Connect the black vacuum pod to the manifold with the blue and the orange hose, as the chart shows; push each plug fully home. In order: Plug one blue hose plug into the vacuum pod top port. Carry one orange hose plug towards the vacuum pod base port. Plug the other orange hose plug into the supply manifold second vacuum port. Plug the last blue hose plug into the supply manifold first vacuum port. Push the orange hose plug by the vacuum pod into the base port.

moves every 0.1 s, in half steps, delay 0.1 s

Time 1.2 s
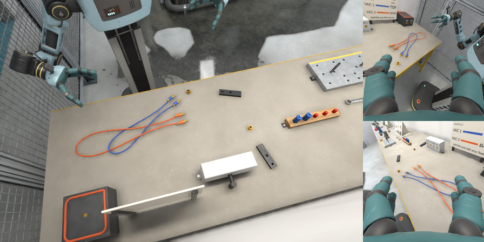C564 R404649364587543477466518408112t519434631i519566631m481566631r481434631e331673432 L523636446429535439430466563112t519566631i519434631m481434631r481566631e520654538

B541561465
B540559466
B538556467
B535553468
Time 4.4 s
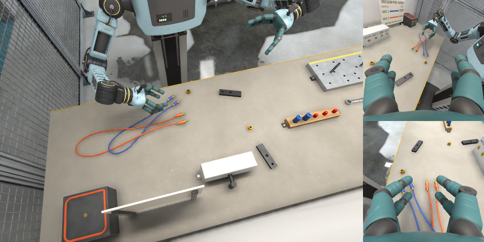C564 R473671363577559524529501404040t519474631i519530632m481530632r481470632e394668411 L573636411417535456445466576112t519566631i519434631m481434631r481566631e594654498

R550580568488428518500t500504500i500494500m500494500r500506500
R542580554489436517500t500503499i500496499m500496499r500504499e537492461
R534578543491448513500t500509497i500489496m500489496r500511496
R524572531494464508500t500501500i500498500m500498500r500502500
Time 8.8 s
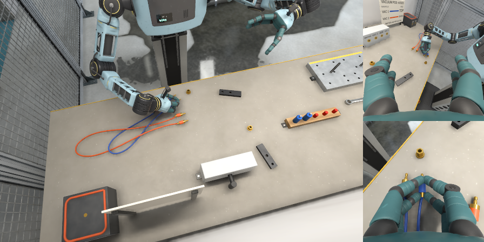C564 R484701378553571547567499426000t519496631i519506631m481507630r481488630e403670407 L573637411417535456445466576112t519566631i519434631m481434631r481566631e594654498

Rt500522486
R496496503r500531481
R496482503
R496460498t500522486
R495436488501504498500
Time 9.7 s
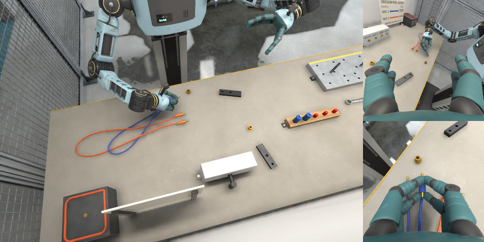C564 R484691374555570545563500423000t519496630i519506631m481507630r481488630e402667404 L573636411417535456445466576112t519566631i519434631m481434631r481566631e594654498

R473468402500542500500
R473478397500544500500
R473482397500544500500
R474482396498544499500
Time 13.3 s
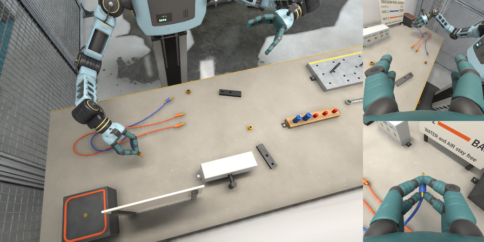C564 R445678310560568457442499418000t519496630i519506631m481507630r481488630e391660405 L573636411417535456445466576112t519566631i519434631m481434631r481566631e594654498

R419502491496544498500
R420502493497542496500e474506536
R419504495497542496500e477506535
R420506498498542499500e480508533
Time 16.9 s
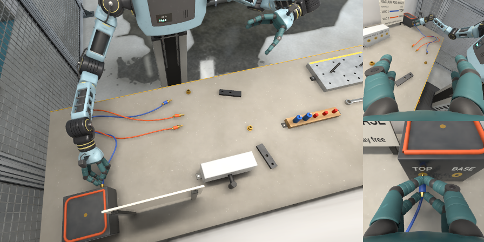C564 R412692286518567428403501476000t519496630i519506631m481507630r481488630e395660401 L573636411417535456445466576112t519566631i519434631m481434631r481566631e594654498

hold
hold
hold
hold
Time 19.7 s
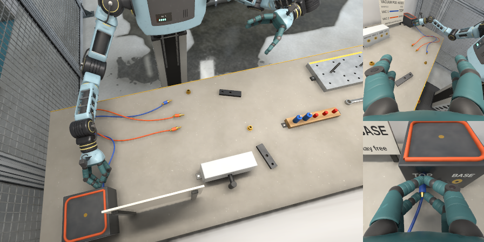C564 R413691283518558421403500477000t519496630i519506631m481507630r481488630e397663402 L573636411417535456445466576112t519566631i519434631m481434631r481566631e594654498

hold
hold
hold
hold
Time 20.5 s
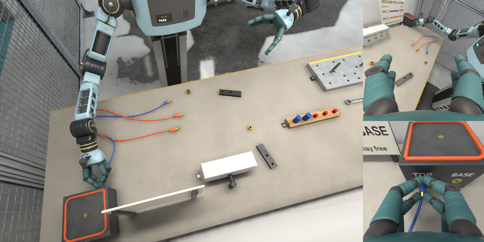C564 R413691283518558420403500477000t519496630i519506631m481507630r481488630e396663403 L573636411417535456445466576112t519566631i519434631m481434631r481566631e594654498

hold
hold
hold
hold
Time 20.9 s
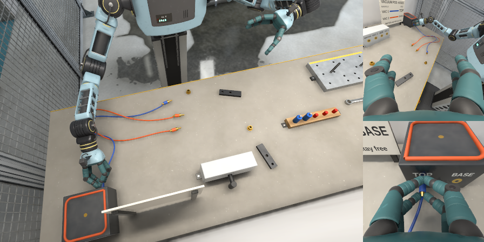C564 R413691283518557420403500477000t519496630i519506631m481507630r481488630e396663404 L573637411417535456445466576112t519566631i519434631m481434631r481566631e594654498

hold
hold
hold
hold
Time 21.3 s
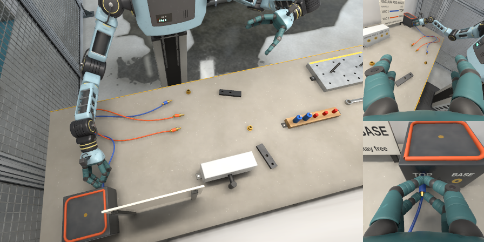C564 R413691283518557420403500477000t519496630i519506631m481507630r481488630e396663404 L573636411417535456445466576112t519566631i519434631m481434631r481566631e594654499

hold
hold
hold
hold
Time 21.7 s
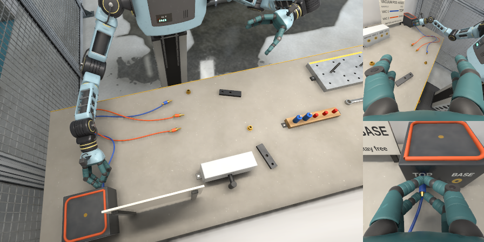C564 R413691283518557420403500477000t519496630i519506631m481507630r481488630e396663404 L573637411417535456445466576112t519566631i519434631m481434631r481566631e594654499

hold
hold
hold
hold
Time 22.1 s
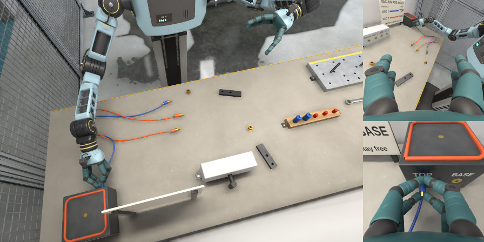C564 R413691283518557420403500477000t519496630i519506631m481507630r481488630e396663404 L573637411417535456445466576112t519566631i519434631m481434631r481566631e594654499

hold
hold
hold
hold
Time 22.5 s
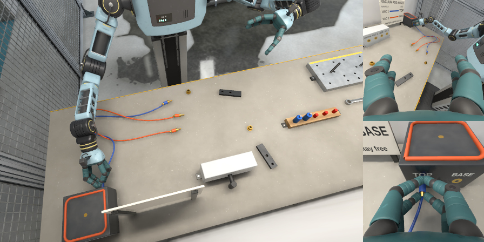C564 R413691283518557420403500477000t519496630i519506631m481507630r481488630e396663404 L573637411417535456445466576112t519566631i519434631m481434631r481566631e594654499

hold
hold
hold
hold
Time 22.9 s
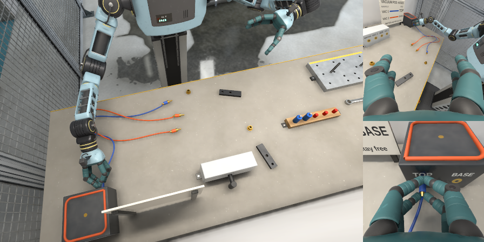C564 R413691283518557420403500477000t519496630i519506631m481507630r481488630e396663404 L573637411417535456445466576112t519566631i519434631m481434631r481566631e594654499

hold
hold
hold
hold
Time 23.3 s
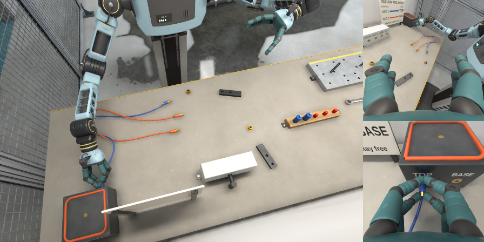C564 R413691283518557420403500477000t519496630i519506631m481507630r481488630e396663404 L573637411417535456445466576112t519566631i519434631m481434631r481566631e594654499

hold
hold
hold
hold
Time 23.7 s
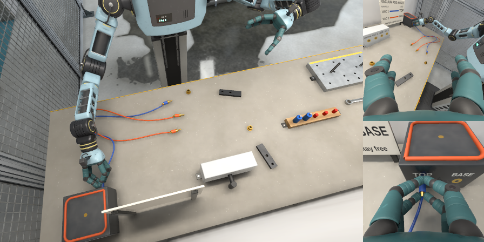C564 R413691283518557420403500477000t519496630i519506631m481507630r481488630e396663404 L573637411417535456445466576112t519566631i519434631m481434631r481566631e594654499

hold
hold
hold
hold
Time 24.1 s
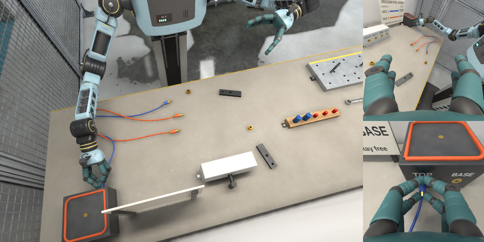C564 R413691283518557420403500477000t519496630i519506631m481507630r481488630e396663404 L573637411417535456445466576112t519566631i519434631m481434631r481566631e594654499

hold
hold
hold
hold
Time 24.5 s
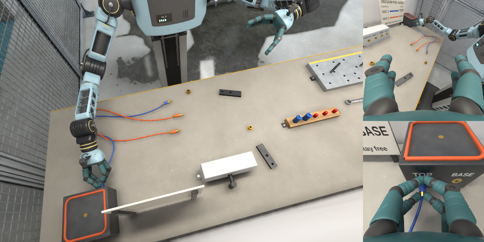C564 R413691283518557420403500477000t519496630i519506631m481507630r481488630e396663404 L573637411417535456445466576112t519566631i519434631m481434631r481566631e594654499

hold
hold
hold
hold
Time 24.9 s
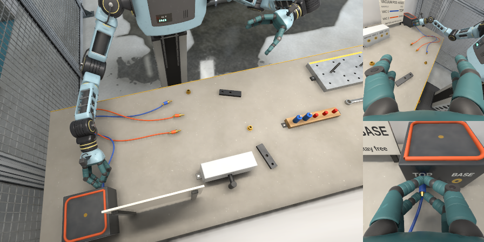C564 R413691283518557420403500477000t519496630i519506631m481507630r481488630e396663404 L573637411417535456445466576112t519566631i519434631m481434631r481566631e594654499

hold
hold
hold
hold
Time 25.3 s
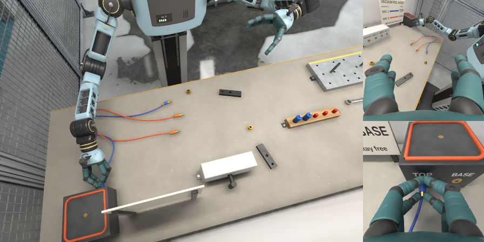C564 R413691283518557420403500477000t519496630i519506631m481507630r481488630e396663404 L573637411417535456445466576112t519566631i519434631m481434631r481566631e594654499

hold
hold
hold
hold
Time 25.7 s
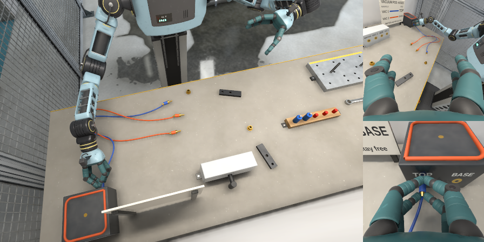C564 R413691283518557420403500477000t519496630i519506631m481507630r481488630e396663404 L573636411417535456445466576112t519566631i519434631m481434631r481566631e594654499

hold
hold
hold
hold
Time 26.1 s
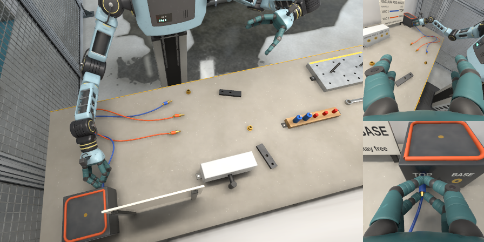C564 R413691283518557420403500477000t519496630i519506631m481507630r481488630e396663404 L573636411417535456445466576112t519566631i519434631m481434631r481566631e594654499

hold
hold
hold
hold
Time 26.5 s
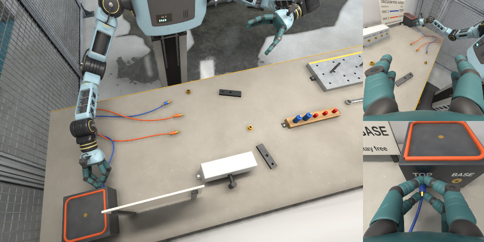C564 R413691283518557420403500477000t519496630i519506631m481507630r481488630e396663404 L573637411417535456445466576112t519566631i519434631m481434631r481566631e594654499

hold
hold
hold
hold
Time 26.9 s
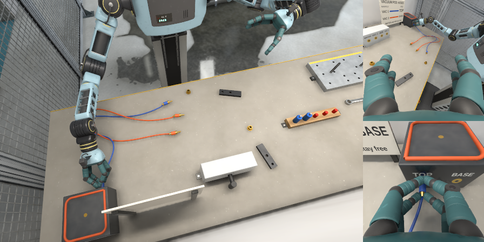C564 R413691283518557420403500477000t519496630i519506631m481507630r481488630e396663404 L573637411417535456445466576112t519566631i519434631m481434631r481566631e594654499

hold
hold
hold
hold
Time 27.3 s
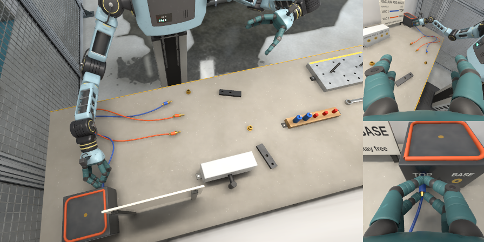C564 R413691283518557420403500477000t519496630i519506631m481507630r481488630e396663404 L573637411417535456445466576112t519566631i519434631m481434631r481566631e594654499

hold
hold
hold
hold
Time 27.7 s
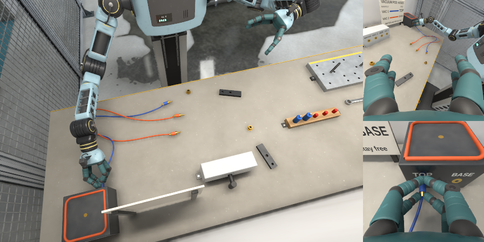C564 R413691283518557420403500477000t519496630i519506631m481507630r481488630e396663404 L573636411417535456445466576112t519566631i519434631m481434631r481566631e594654499

hold
hold
hold
hold
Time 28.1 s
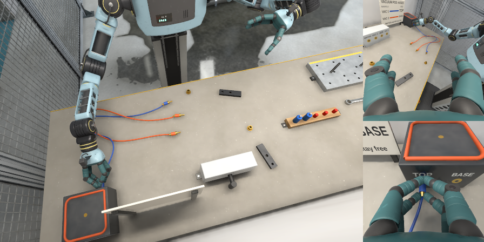C564 R413691283518557420403500477000t519496630i519506631m481507630r481488630e396663404 L573636411417535456445466576112t519566631i519434631m481434631r481566631e594654499

hold
hold
hold
hold
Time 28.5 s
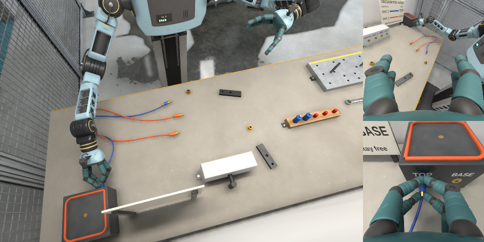C564 R413691283518557420403500477000t519496630i519506631m481507630r481488630e396663404 L573637411417535456445466576112t519566631i519434631m481434631r481566631e594654499

hold
hold
hold
hold
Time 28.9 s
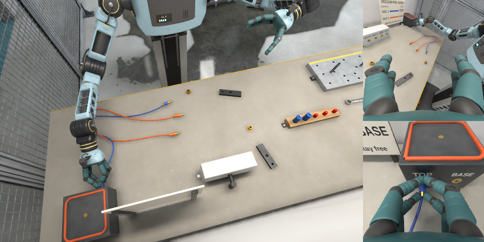C564 R413691283518557420403500477000t519496630i519506631m481507630r481488630e396663404 L573636411417535456445466576112t519566631i519434631m481434631r481566631e594654499

hold
hold
hold
hold
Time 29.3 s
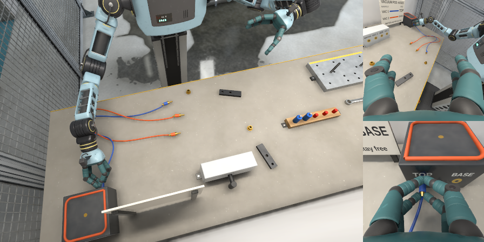C564 R413691283518557420403500477000t519496630i519506631m481507630r481488630e396663404 L573636411417535456445466576112t519566631i519434631m481434631r481566631e594654499

hold
hold
hold
hold
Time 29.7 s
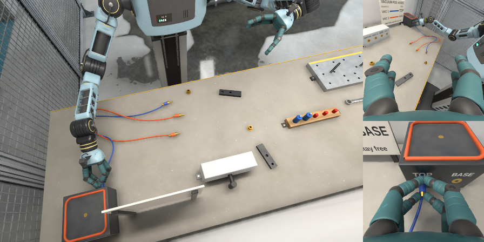C564 R413691283518557420403500477000t519496630i519506631m481507630r481488630e396663404 L573636411417535456445466576112t519566631i519434631m481434631r481566631e594654499

hold
hold
hold
hold
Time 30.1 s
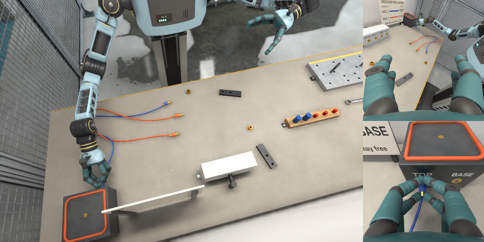C564 R413691283518557420403500477000t519496630i519506631m481507630r481488630e396663404 L573637411417535456445466576112t519566631i519434631m481434631r481566631e594654499

hold
hold
hold
hold
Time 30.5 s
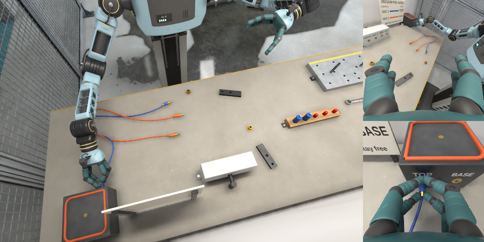C564 R413691283518557420403500477000t519496630i519506631m481507630r481488630e396663404 L573637411417535456445466576112t519566631i519434631m481434631r481566631e594654499

hold
hold
hold
hold
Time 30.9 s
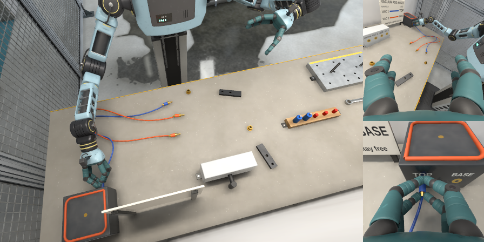C564 R413691283518557420403500477000t519496630i519506631m481507630r481488630e396663404 L573636411417535456445466576112t519566631i519434631m481434631r481566631e594654499

hold
hold
hold
hold
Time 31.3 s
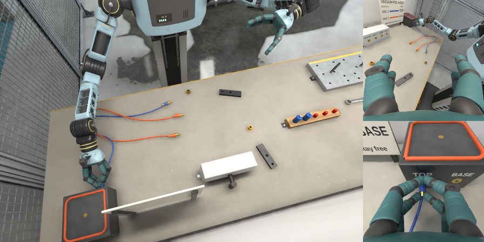C564 R413691283518557420403500477000t519496630i519506631m481507630r481488630e396663404 L573636411417535456445466576112t519566631i519434631m481434631r481566631e594654499

hold
hold
hold
hold
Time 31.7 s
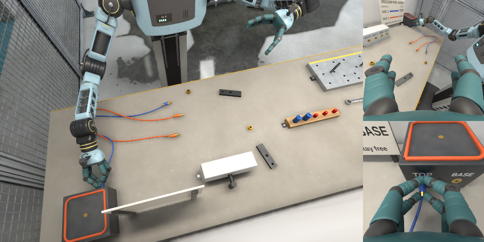C564 R413691283518557420403500477000t519496630i519506631m481507630r481488630e396663404 L573636411417535456445466576112t519566631i519434631m481434631r481566631e594654499

hold
hold
hold
hold
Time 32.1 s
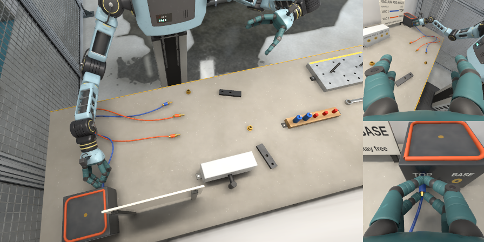C564 R413691283518557420403500477000t519496630i519506631m481507630r481488630e396663404 L573636411417535456445466576112t519566631i519434631m481434631r481566631e594654499

hold
hold
hold
hold
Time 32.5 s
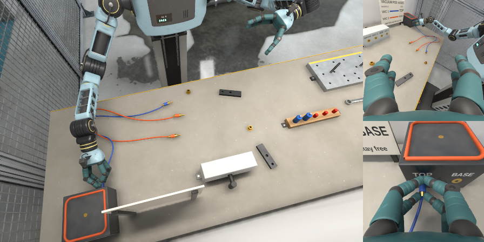C564 R413691283518557420403500477000t519496630i519506631m481507630r481488630e396663404 L573636411417535456445466576112t519566631i519434631m481434631r481566631e594654499

hold
hold
hold
hold
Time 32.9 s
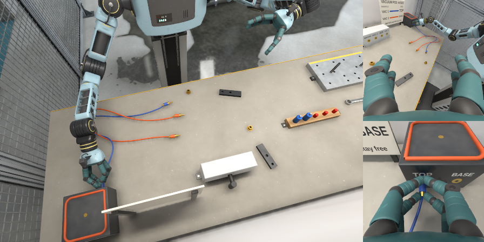C564 R413691283518557420403500477000t519496630i519506631m481507630r481488630e396663404 L573636411417535456445466576112t519566631i519434631m481434631r481566631e594654499

hold
hold
hold
hold
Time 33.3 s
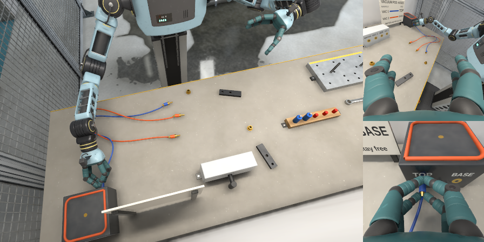C564 R413691283518557420403500477000t519496630i519506631m481507630r481488630e396663404 L573636411417535456445466576112t519566631i519434631m481434631r481566631e594654499

hold
hold
hold
hold
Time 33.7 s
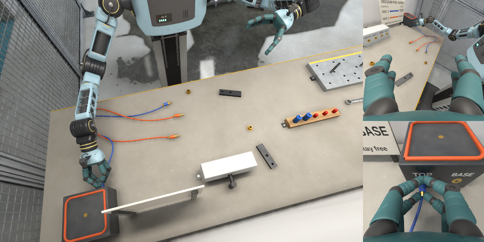C564 R413691283518557420403500477000t519496630i519506631m481507630r481488630e396663404 L573636411417535456445466576112t519566631i519434631m481434631r481566631e594654499

hold
hold
hold
hold
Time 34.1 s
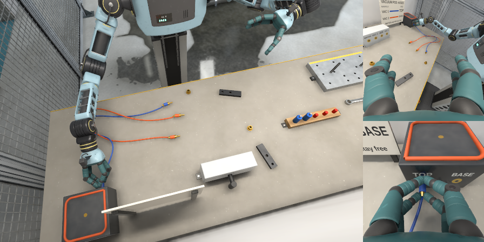C564 R413691283518557420403500477000t519496630i519506631m481507630r481488630e396663404 L573636411417535456445466576112t519566631i519434631m481434631r481566631e594654499

hold
hold
hold
hold
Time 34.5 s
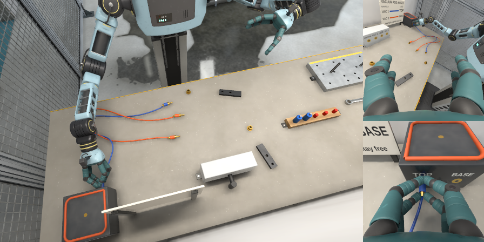C564 R413691283518557420403500477000t519496630i519506631m481507630r481488630e396663404 L573636411417535456445466576112t519566631i519434631m481434631r481566631e594654499

hold
hold
hold
hold
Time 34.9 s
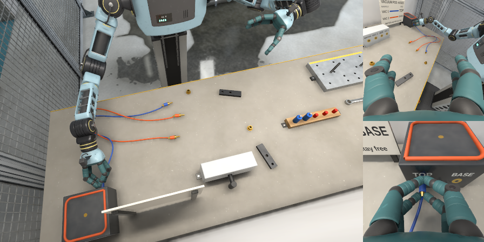C564 R413691283518557420403500477000t519496630i519506631m481507630r481488630e396663404 L573636411417535456445466576112t519566631i519434631m481434631r481566631e594654499

hold
hold
hold
hold
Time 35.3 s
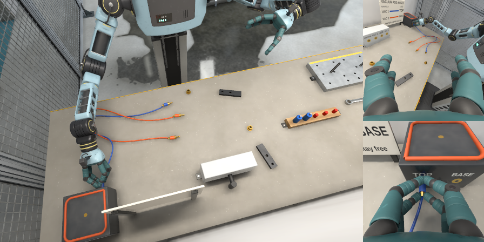C564 R413691283518557420403500477000t519496630i519506631m481507630r481488630e396663404 L573636411417535456445466576112t519566631i519434631m481434631r481566631e594654499

hold
hold
hold
hold
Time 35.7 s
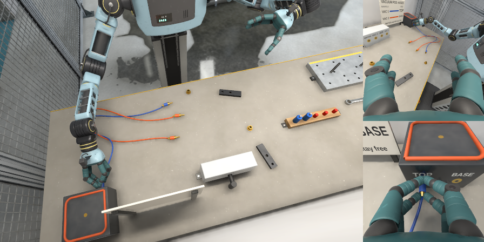C564 R413691283518557420403500477000t519496630i519506631m481507630r481488630e396663404 L573637411417535456445466576112t519566631i519434631m481434631r481566631e594654499

hold
hold
hold
hold
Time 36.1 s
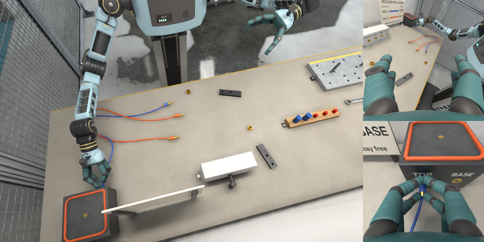C564 R413691283518557420403500477000t519496630i519506631m481507630r481488630e396663404 L573637411417535456445466576112t519566631i519434631m481434631r481566631e594654499

hold
hold
Rt500520488i500469479m500471481r500529483
R497494510t500507495i500484490m500485491r500516492
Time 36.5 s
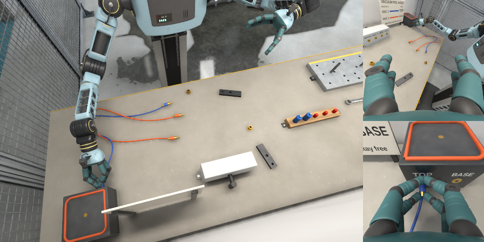C564 R413691283518557420403500477000t519496630i519506631m481507630r481488630e396663404 L573636411417535456445466576112t519566631i519434631m481434631r481566631e594654499

R496482520t500491499i500505498m500505499r500499499
R496462534t500484501i500514500m500513501r500492501
R501436557500498500500m500514501r500490501
R514422576500492500500r500491502e454502548
